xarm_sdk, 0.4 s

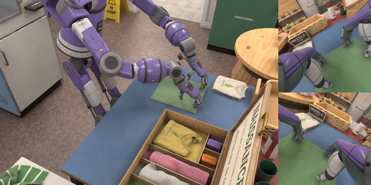R 599 -58 822, -10 15 -98, 99 9 -9, 60, tips 15 9 125, 21 84 126, 4 85 125, -12 85 122. L 587 74 822, -9 -15 -98, -99 8 8, 61, tips 15 -9 124, 21 -85 125, 4 -85 125, -13 -85 122. Base. Camera 787 -1004 1699, -33 67 -66, 89 45 0
right.set_servo_cartesian([598.7, -58.1, 822.2, -174.7, -9.0, 94.3])
right.set_gripper_position(533)
right.move_thumb(15.1, 9.2, 124.6)
right.move_index(21.3, 84.0, 125.6)
right.move_middle(4.0, 84.9, 125.2)
right.move_ring(-12.5, 85.3, 121.9)
left.set_servo_cartesian([587.0, 73.5, 821.7, 175.2, -9.1, -94.0])
left.set_gripper_position(537)
left.move_thumb(14.6, -9.0, 124.5)
left.move_index(21.1, -84.6, 125.4)
left.move_middle(3.9, -84.8, 125.1)
left.move_ring(-12.7, -85.1, 121.8)
base.move(0.0, 0.0, 0.0)

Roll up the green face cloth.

right.set_servo_cartesian([580.3, -58.8, 823.9, -178.8, -8.8, 95.0])
right.move_thumb(15.2, 9.0, 124.6)
right.move_index(21.2, 84.2, 125.6)
right.move_middle(4.0, 84.7, 125.3)
right.move_ring(-12.5, 84.5, 121.9)
left.set_servo_cartesian([571.1, 74.2, 823.6, 179.0, -9.0, -94.6])
left.set_gripper_position(540)
left.move_thumb(14.7, -8.6, 124.4)
left.move_index(21.1, -84.7, 125.4)
left.move_middle(3.9, -84.0, 125.3)
left.move_ring(-12.6, -84.4, 121.8)
base.move(0.1, -0.1, 0.0)
